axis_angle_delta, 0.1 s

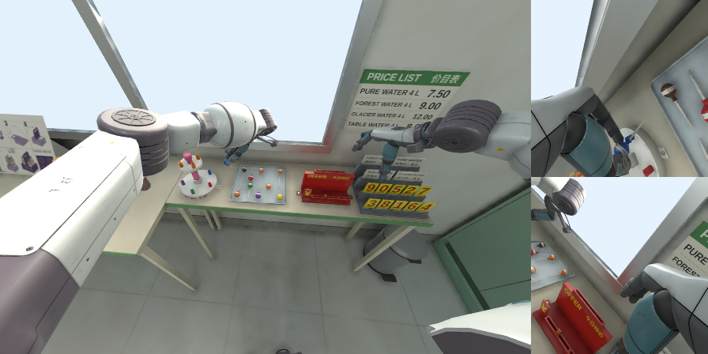R 569 -438 264, 10 1 -100, 98 15 10, 119, tips 21 -14 152, 30 130 154, 6 130 154. L 807 67 123, -44 68 -59, -90 -31 31, 9, tips 21 -37 153, 24 -78 154, 9 -55 79. Base. Camera 174 -12 678, 67 -10 -74, -15 -99 0

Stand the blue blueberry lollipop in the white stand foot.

right position: 0.0 0.0 0.1; rotation: 0.51 -0.84 0.18 0.1; thumb: 0.0 0.0 0.0; index: 0.0 0.0 0.0; middle: 0.0 0.0 0.0
left position: 1.1 4.6 0.9; rotation: 0.63 0.56 -0.54 17.7; gripper: 0.0; thumb: 0.1 -1.0 -0.3; index: 0.2 1.1 -0.3; middle: 0.0 0.0 0.0
base: 0.0 0.0 0.0
